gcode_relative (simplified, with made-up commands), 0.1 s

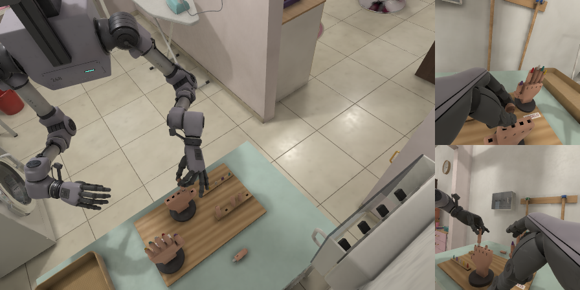R 436 -11 227, -2 79 -61, 67 46 58, 96, tips 15 -12 123, 26 105 124, 5 106 125, -16 106 122, -40 102 103. L 485 268 218, 23 -67 -71, -95 -32 0, 10, tips 13 -31 126, 21 -55 126, 5 -58 127, -19 -133 108, -44 -122 85. Base. Camera 1010 366 1082, -59 7 -80, 26 96 -11

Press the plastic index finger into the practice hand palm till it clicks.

T2 G91 G1 X-0.1 Y-0.8 Z-1.2 A-0.1 B0.5 C0.5 S0.0
